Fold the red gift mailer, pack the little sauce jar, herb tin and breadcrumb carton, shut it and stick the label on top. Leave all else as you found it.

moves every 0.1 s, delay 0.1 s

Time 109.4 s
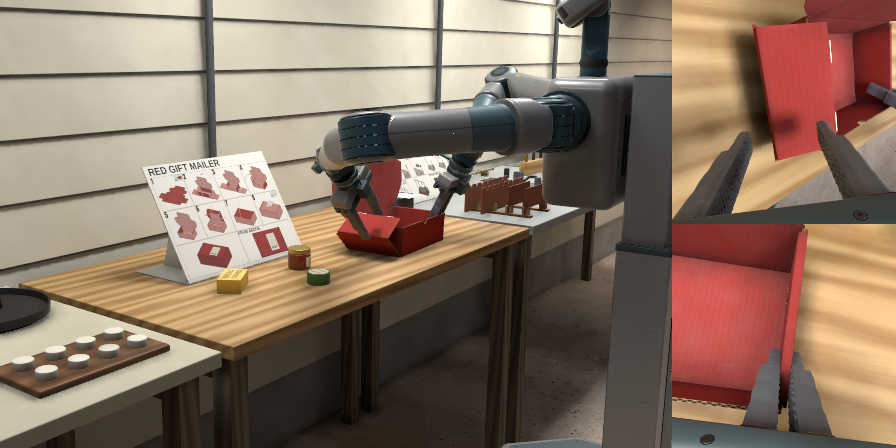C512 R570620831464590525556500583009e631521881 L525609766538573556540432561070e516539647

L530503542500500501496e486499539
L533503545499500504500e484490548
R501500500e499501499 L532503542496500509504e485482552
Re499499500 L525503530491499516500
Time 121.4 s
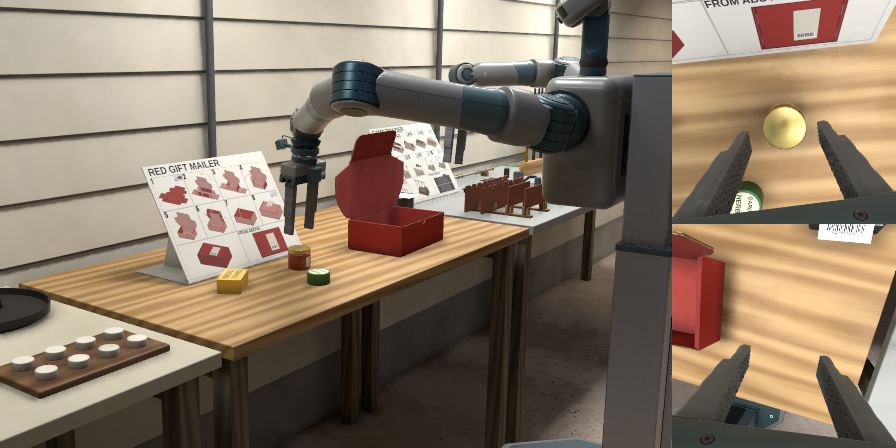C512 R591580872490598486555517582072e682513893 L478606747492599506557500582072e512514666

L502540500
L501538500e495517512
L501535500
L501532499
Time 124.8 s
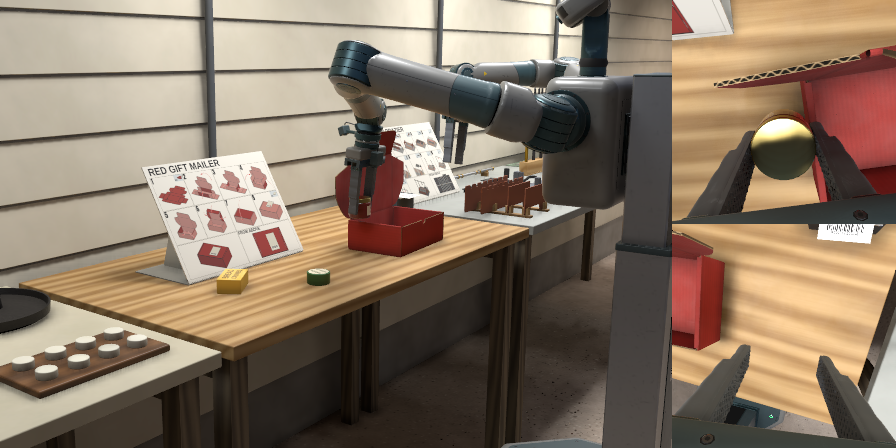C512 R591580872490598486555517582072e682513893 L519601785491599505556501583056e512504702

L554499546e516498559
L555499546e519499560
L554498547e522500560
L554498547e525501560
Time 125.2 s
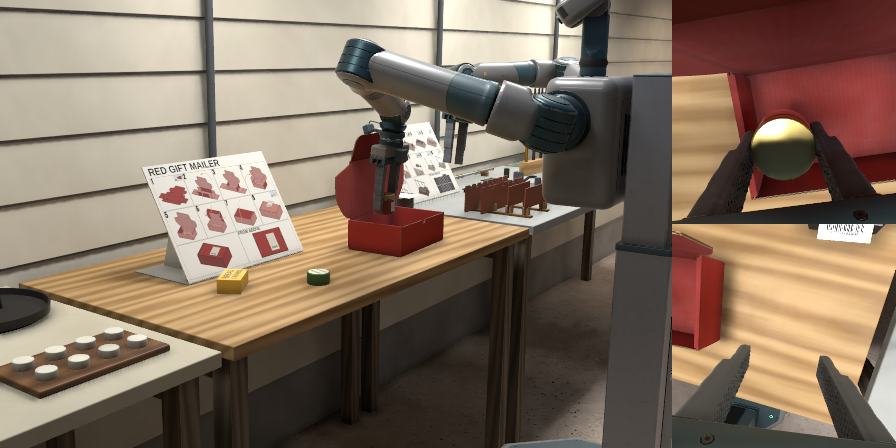C512 R591580872490598486555517582072e682513893 L536601800491599505556501583056e517503721

L554498546e527503558
L552498544e528504554
L538499531e521505539
Le512503521
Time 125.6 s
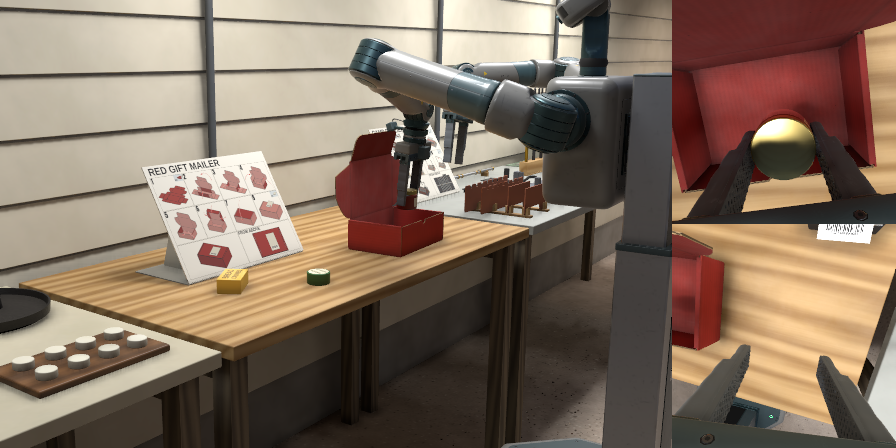C512 R591580872490598486555517582072e682513893 L551601814491599505556501583056e525503740

L508498505
hold
hold
hold
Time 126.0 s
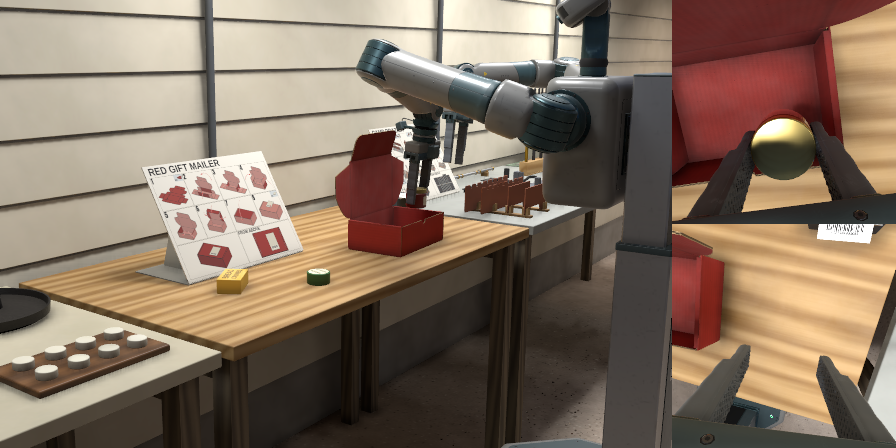C512 R591580872490598486555517582072e682513893 L558601820491599506556500583056e528503745

L501499499
hold
L499499497
hold
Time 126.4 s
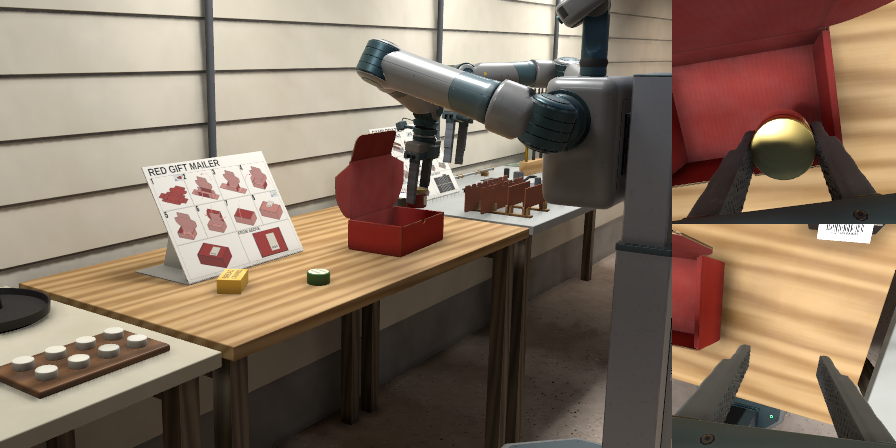C512 R591580872490598486555518582072e682513893 L558601820491599506556500583056e528503746

hold
hold
L500499499
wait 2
L500516498500499500500
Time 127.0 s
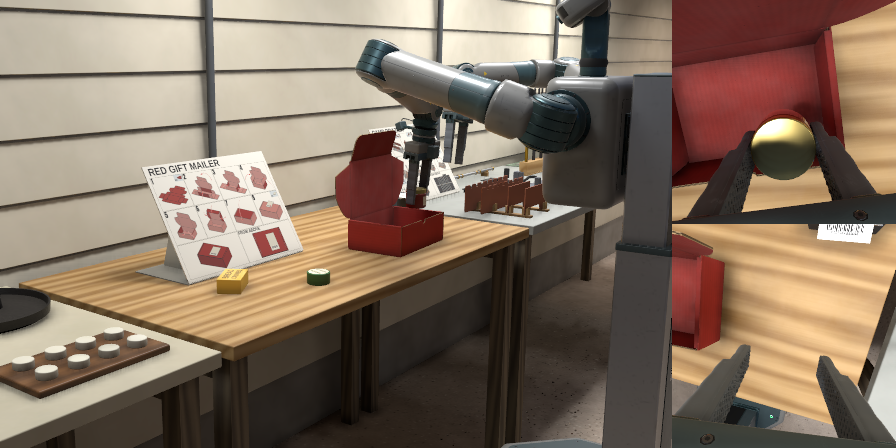C512 R591580872490598486555518582072e682513893 L558601820491599506556500583056e528503745

L500533498
L500548498
L500551499
R500499499 L500548499e499531510
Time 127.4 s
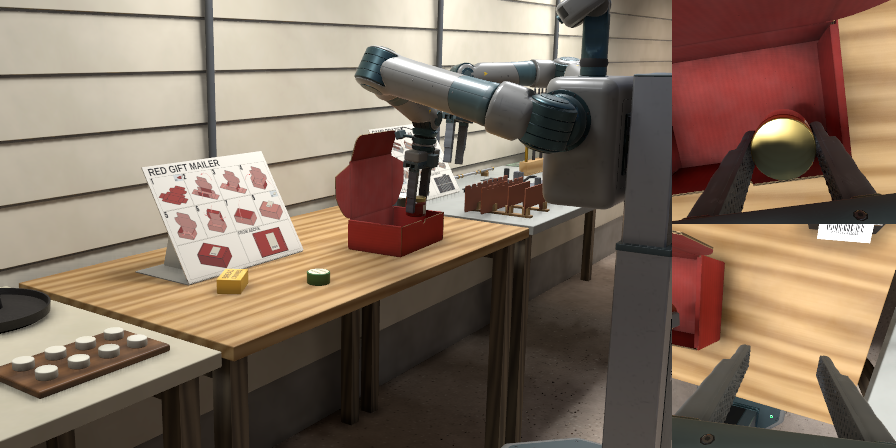C512 R591580872490598486555518582072e682513893 L558609820491599505556500583056e528508747

L500541498e500528509
L500529498e501519507
L501517498
L501508499
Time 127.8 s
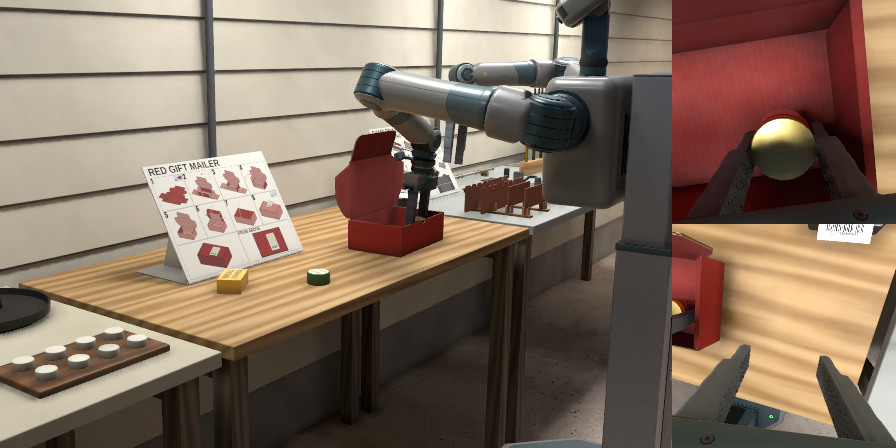C512 R591580872490598486555518582072e682513893 L558624820491599505556500583056e527517750

L501502499501499500515
hold
hold
L500499498500500500500
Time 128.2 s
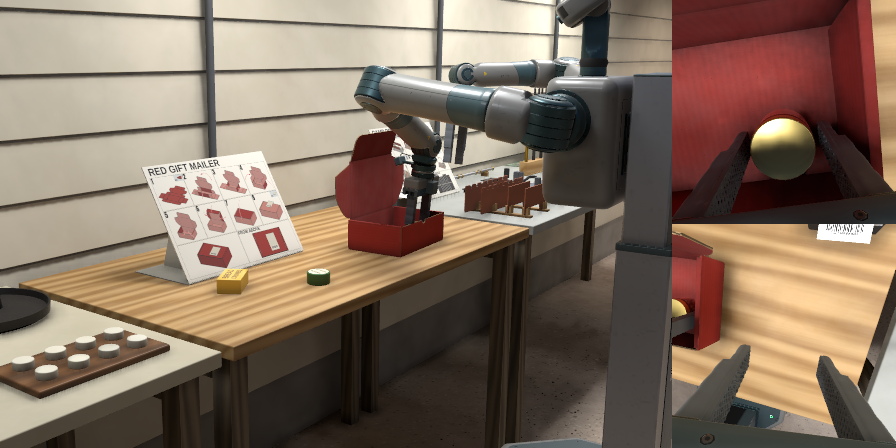C512 R591580872490598486555518582072e682513893 L558626820491599506555500584071e527518750

L500496499
L500477499
L500455499
L499437497
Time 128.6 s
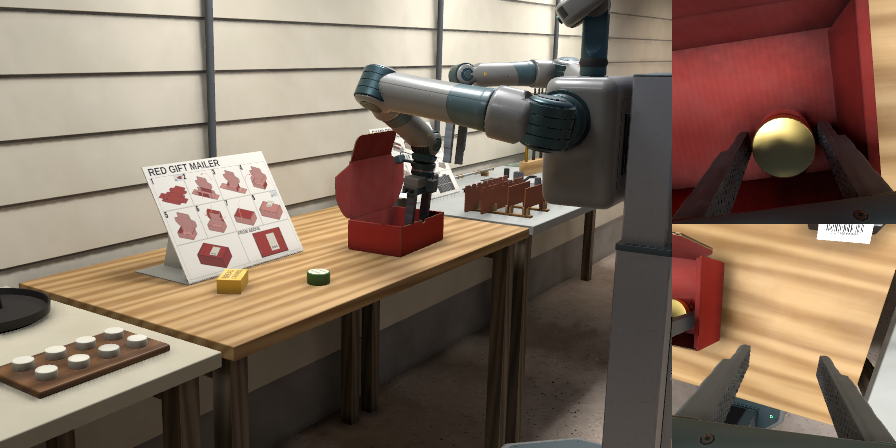C512 R591580872490598486555518582072e682513893 L558625820491599506555500584071e527518750

L497433492
L487445478e491465469
L477462462e484474458
L467479449e477483447
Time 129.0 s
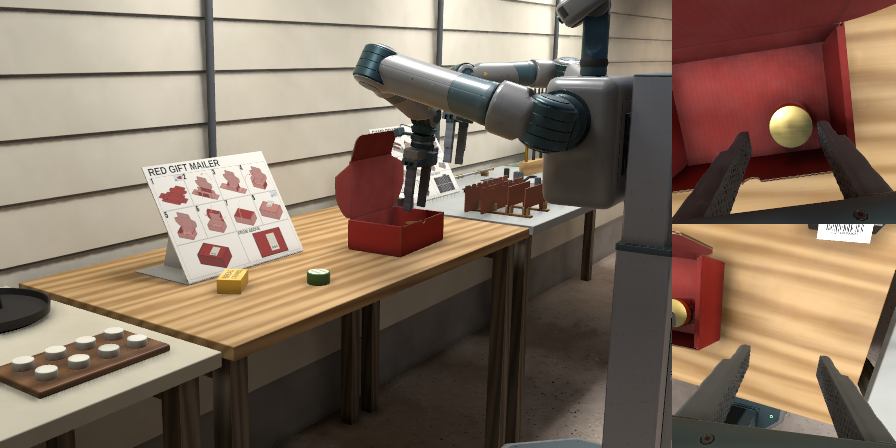C512 R591580872490598486555518582072e682513893 L556604817491599506555500583071e526506744

L463490442e475492442
L462495439e475496437
L462497439499501500500e478499437
L462497439e480502434
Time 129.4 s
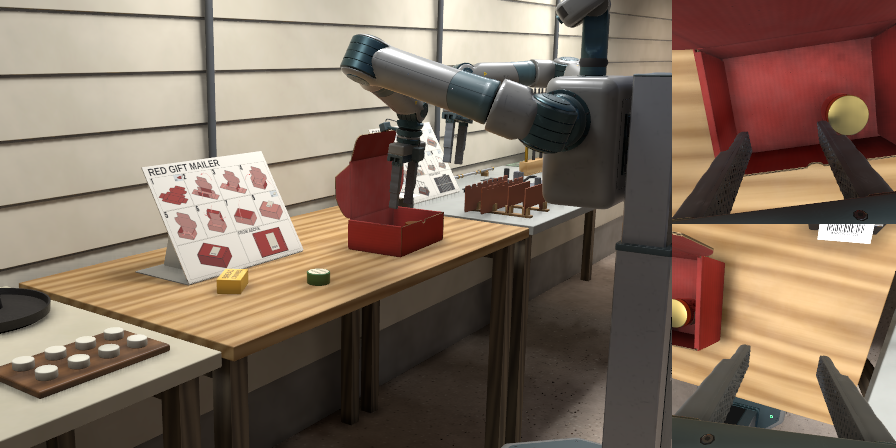C512 R591580872490598486555518582072e682513893 L544600799491599506555500583071e519501725

L462498439e484502434
L461498439e487503431
L461499438500500500500e491504431
L461501438
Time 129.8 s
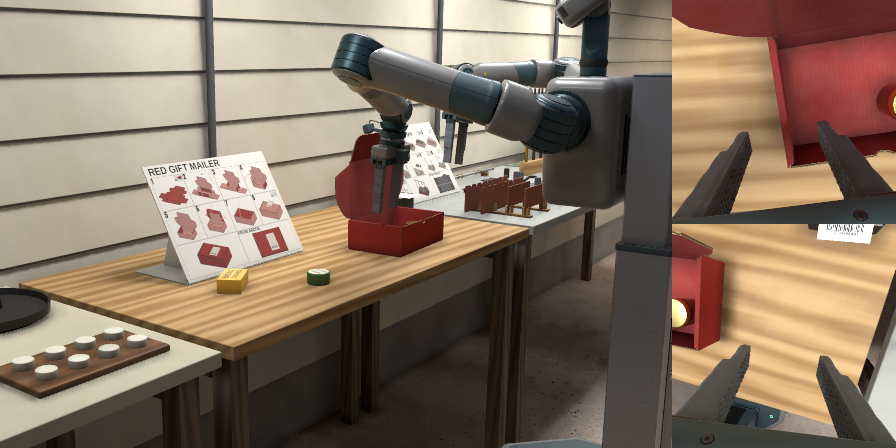C512 R591580872490598486555518582072e682513893 L532600780491599506556500583071e513501703

L462504439
L462508439
L462511440e502516436
L462514440e505517438
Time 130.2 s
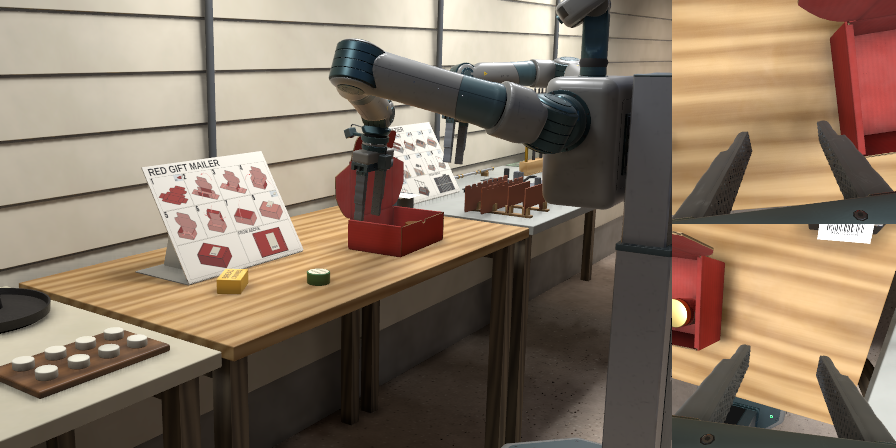C512 R591580872490598486555518582072e682513893 L519601761492599506556499583071e512504680

L463514440
L463515440499501500500e510528438
L463514440e512532441
L462515440e515529443
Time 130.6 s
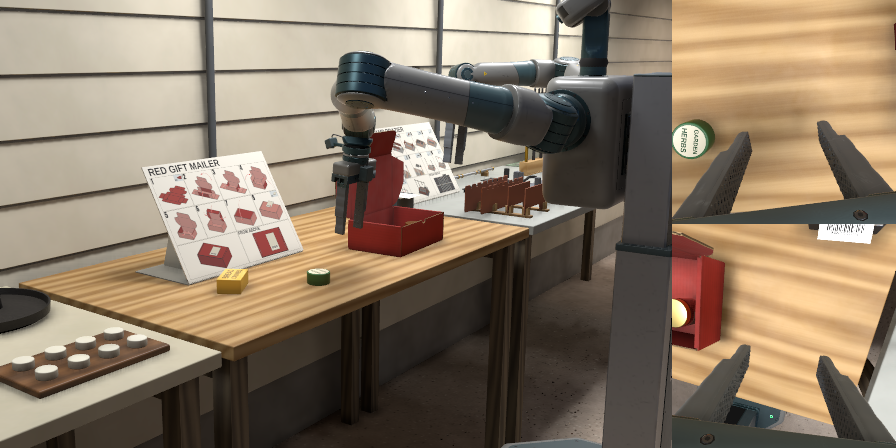C512 R591580872490598486555518582072e682513893 L509605744492599506556499583071e514510659

L462514440e517523449
L463515441500500501500
L465514444e519523457
L475510459e513521472
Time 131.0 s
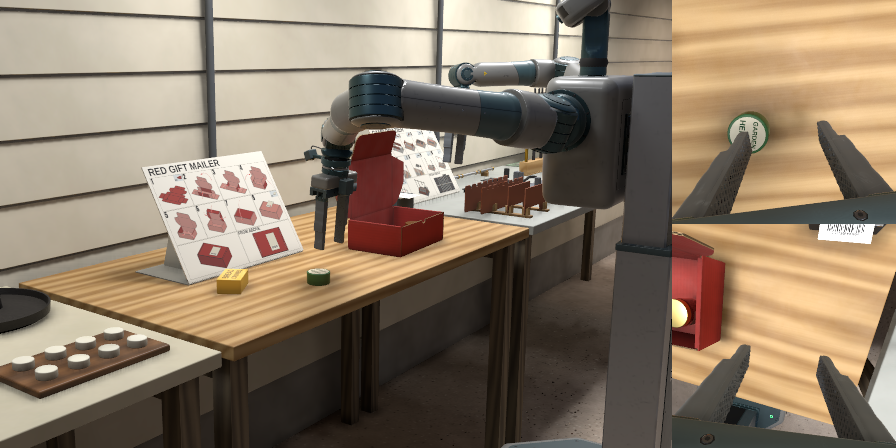C512 R591580872490598486555517582072e682513893 L495611723492600506557499582071e520519641

L486505476
hold
L499499498
hold
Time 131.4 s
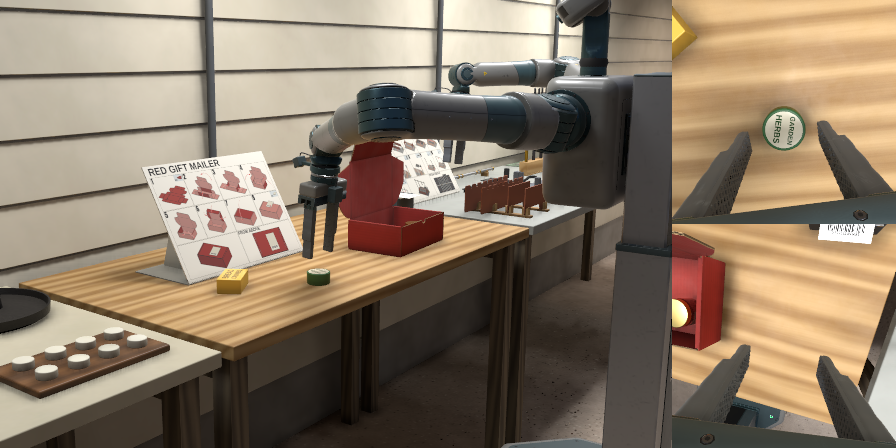C512 R591580871490598486555517582072e682513893 L490613714492599506557499582071e524524633

hold
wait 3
L502498501
hold
hold
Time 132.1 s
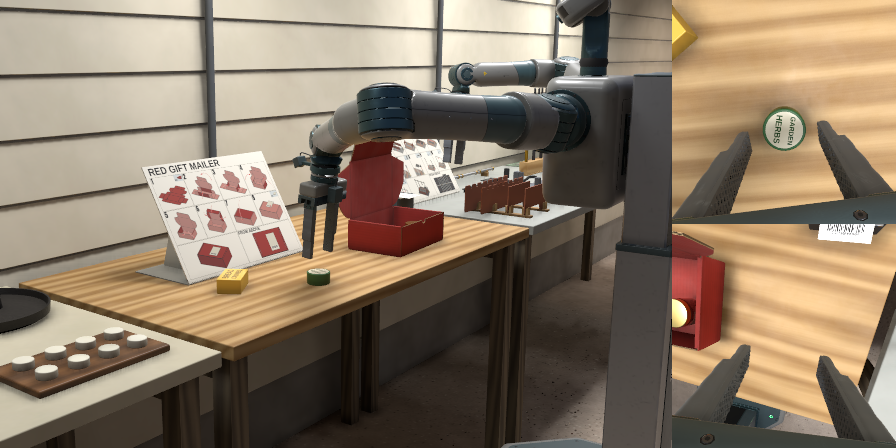C512 R591580872490598486555517582072e682513893 L490613715492599506557500582071e524524633

L501499500
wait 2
L501516499
L501531498
L501541498
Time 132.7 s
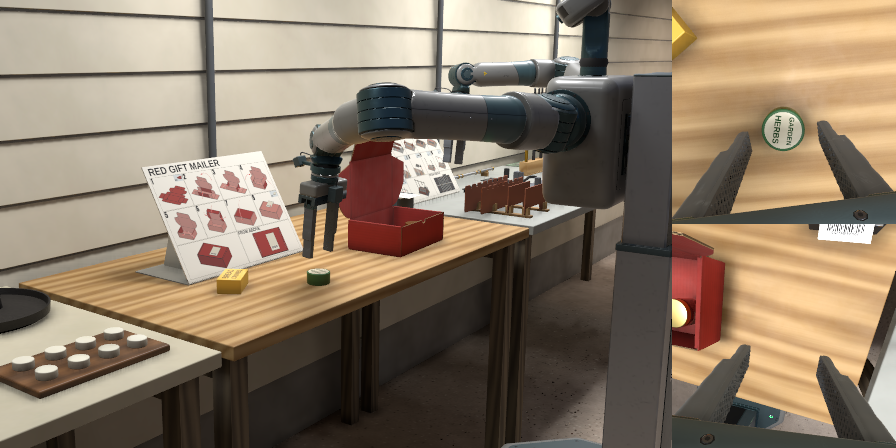C512 R591580872490598486555517582072e682513893 L490613715492599506557500582071e524524633

L501539499
L501529499
L501518499
L501508500
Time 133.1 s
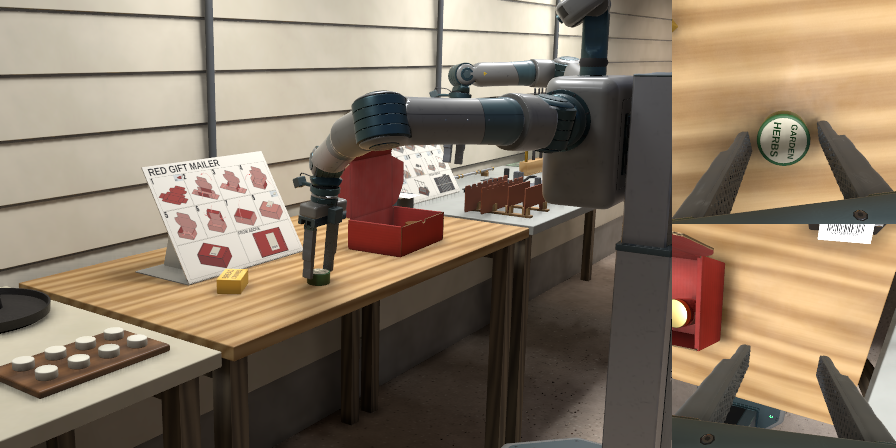C512 R591580872490598486555517582072e682513893 L490626714492599506557500582071e522528635

L501503500
hold
L501499500500500500493
hold
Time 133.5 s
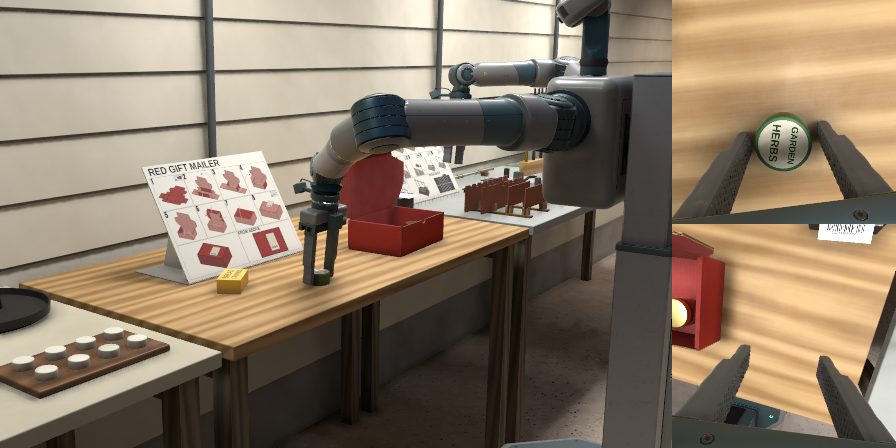C512 R591580872490598486555517582072e682513893 L490628714492599506557500582071e522529635

L501499500500500500493
hold
L501499500500500500493
hold
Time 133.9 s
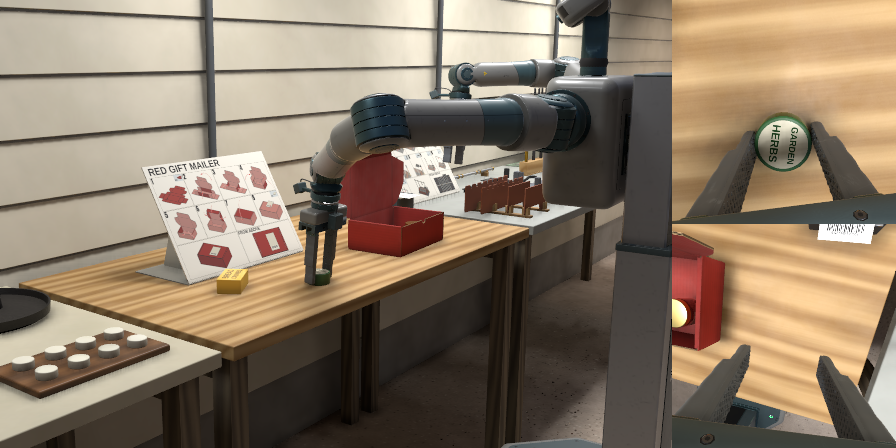C512 R591580872490598486555517582072e682513893 L490629715492599506557500582058e522529636

L501499499500500500493
hold
L501496500
L503480502
L506464507e501484500
L516457520
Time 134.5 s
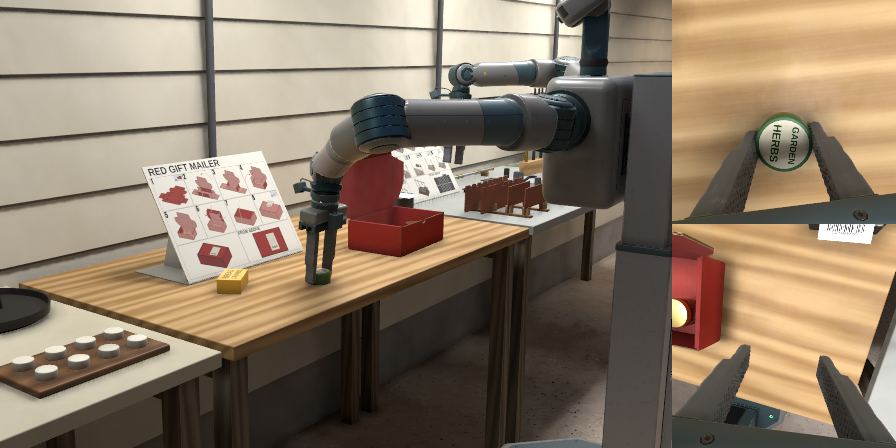C512 R591580872490598486555517582072e682513893 L490627715492599506557500582054e522529635

L527461534
L536470546
L540477553
L542481556e480483550
